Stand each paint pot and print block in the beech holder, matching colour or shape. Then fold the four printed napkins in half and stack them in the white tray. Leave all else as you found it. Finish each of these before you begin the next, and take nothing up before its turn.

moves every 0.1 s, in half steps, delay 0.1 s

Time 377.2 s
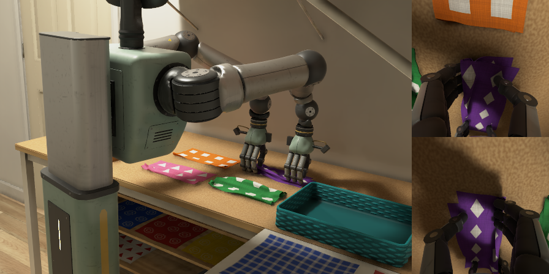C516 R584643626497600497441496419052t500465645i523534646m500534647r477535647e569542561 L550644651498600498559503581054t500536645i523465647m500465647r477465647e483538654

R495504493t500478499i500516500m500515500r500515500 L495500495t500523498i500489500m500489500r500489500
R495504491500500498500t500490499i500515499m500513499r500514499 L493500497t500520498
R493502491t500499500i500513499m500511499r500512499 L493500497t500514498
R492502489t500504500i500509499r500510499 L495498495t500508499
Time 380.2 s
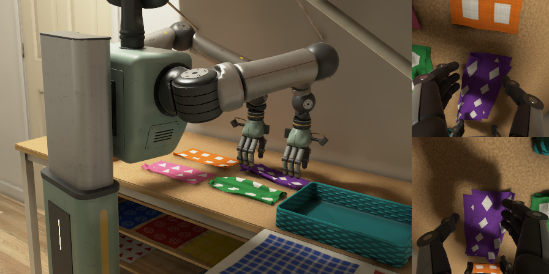C516 R582635623502600503441504419079t500451645i523547646m500548647r477547646e573536551 L548636648502600503559496581078t500549645i523453647m500453647r477452647e479530656

R513494506510504499500t500509500i500490500m500492500r500490500 L524494527501502490500t500490500i500509500m500510500r500509500
R515494508512506498500t500510500i500489500m500490500r500489500 L531494532502504488500t500490500i500511500m500511500r500511500
R518492510514508500500t500509500i500495500m500489500r500495500 L533492536504506487500t500491500i500511500m500506500r500511500
R518492510514508500500t500504500i500495500m500495500r500495500 L533492536504506487500t500496500i500505500m500505500r500505500
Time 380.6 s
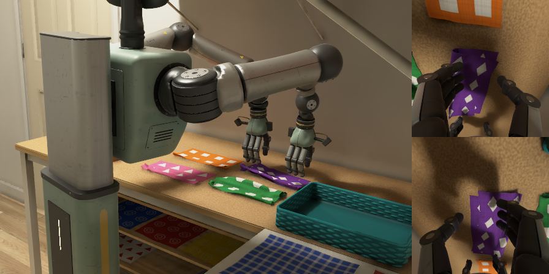C516 R586634625503599511438510422061t500460645i523537646m500538646r477537646e575537548 L554634654510599504561490579059t500540645i523463647m500463647r477462647e478531657

R515494508514506500500t500505500i500496500m500495500r500496500 L531492534502506486500t500495500i500504500m500504500r500504500
R515494508514506500500t500501500i500499500m500499500r500500501 L531494536502504486500t500498500i500501500m500501500r500501500
R516500510512506498500t500505499i500498500m500497500r500498500 L531500534502504488500t500494499i500504499m500503499r500504499
R516508510510506499500t500501500m500499500r500499500 L528510528503504490500t500498500i500501500m500502500r500502500
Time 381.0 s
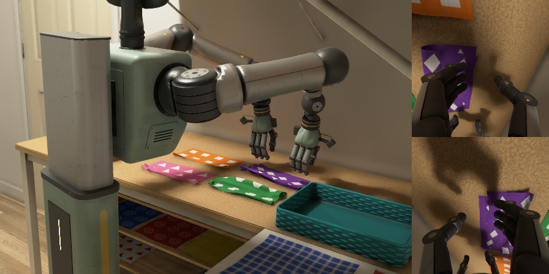C516 R590633627503598521434518427052t500464645i523534646m500533646r477534647e577538542 L562633663520598506562483576051t500536645i523467647m500467647r477467647e478532659

R511520508t500502500i500499500 L519522519501502492500t500496500i500502500m500502500r500502500
R507530507504500499500t500506500i500496500m500497500r500496500 L510530511t500500501i500499500r500499500
R503526506t500501500i500499500m500499500r500499500 L501528506r500499500
R502518502t500505500i500497500m500497500r500497500 L501520504t500501500
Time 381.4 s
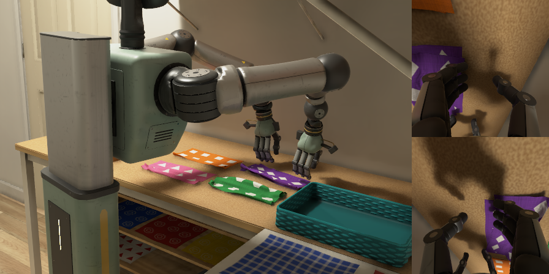C516 R592638630504597525433521429046t500467645i523531647m500531647r477532647e578542542 L566639667524597506563480575046t500533645i523469646m500469646r477469647e479537659

Rt500499500i500501500m500501500r500501500 L498508500
R496500501m500501500
Rr500501500
hold
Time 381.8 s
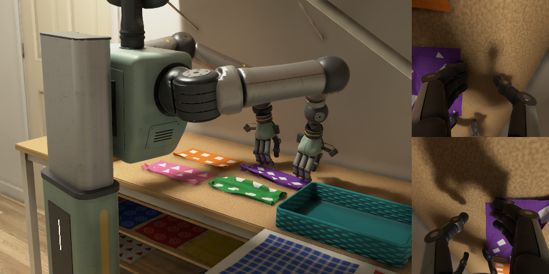C516 R593640630504597525433521429046t500468645i523531647m500531647r477532647e578543542 L566641667524597506563480575047t500533645i523468646m500469646r477468647e479539659

hold
R498500498 L498500500
R498502498 L496502501m500499500
R498504500 L496504501
R498504500 L496504501
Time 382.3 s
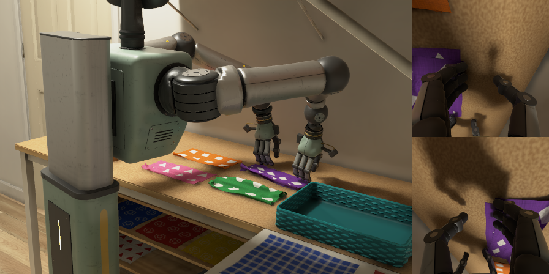C516 R593640630504597525433521429047t500467645i523532647m500532647r477532647e578544542 L566641667524597506563480575047t500533645i523468646m500469646r477468647e479539659

R498502500 L498504500
R498502500
hold
hold
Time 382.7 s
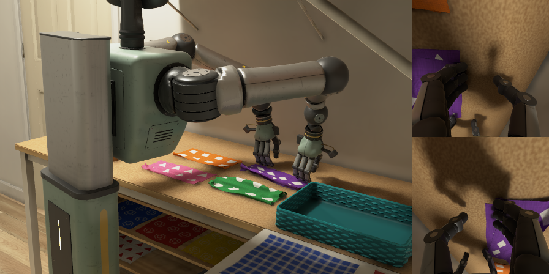C516 R593641630504597525433521429047t500467645i523532646m500532647r477532647e578544543 L566642667524597506563480575048t500533645i523468646m500468646r477468647e480540659

Li500501501
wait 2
L496500501
R500500502 L494500503
R501500506 L493500505
R501500508i500500501 L493500505
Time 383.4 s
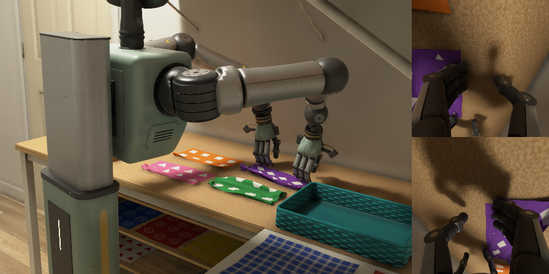C516 R593641630504597525433521429047t500467645i523532646m500532647r477532647e578544543 L566642667524597506563480575048t500533645i523469647m500468646r477468647e479540659

R501500508500500500500 L493500505i500499500
R501500508 L491500505
R501500508 L491500505
R501502510i500497500 L493500505i500498500
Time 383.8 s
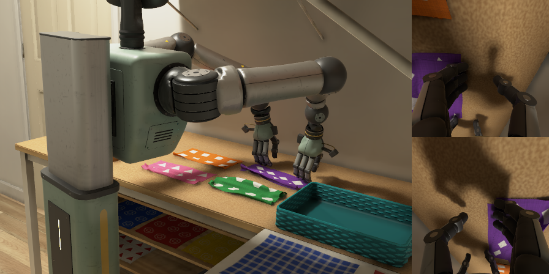C516 R594641632504597524433520429047t500467645i523534647m500532647r477532647e577544545 L565642668524597506563480575048t500533645i523470647m500468646r477468647e478540660

R501502510 L493500505
R501502508 L493500505i500498500
R501500508i500497500 L493500505e495510507
R501500506i500496500 L493498505i500498501e497514507
